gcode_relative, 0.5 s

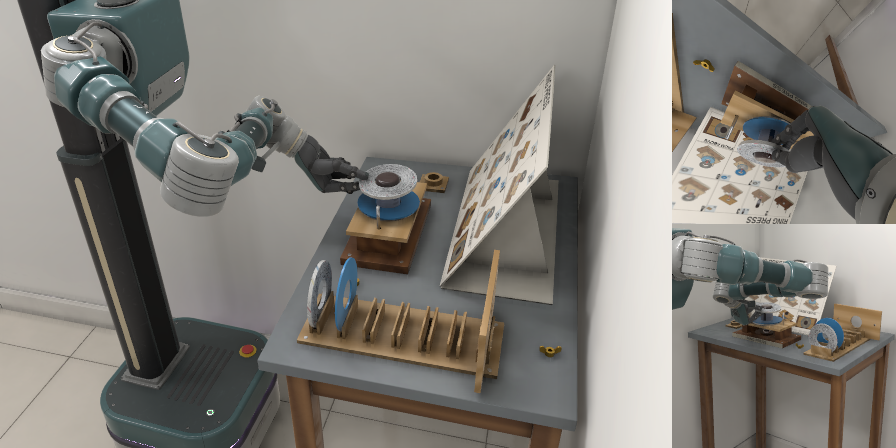R 505 16 899, 100 4 -3, -4 20 -98, 2, tips 18 36 125, 27 51 126, 6 54 125, -10 43 56, -22 42 51. Base. Camera 841 -1023 1540, -29 77 -56, 95 32 -5

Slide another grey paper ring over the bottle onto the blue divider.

G91 G1 X-0.6 Y-0.4 Z-8.9 A0.0 B0.0 C0.0 S0.0
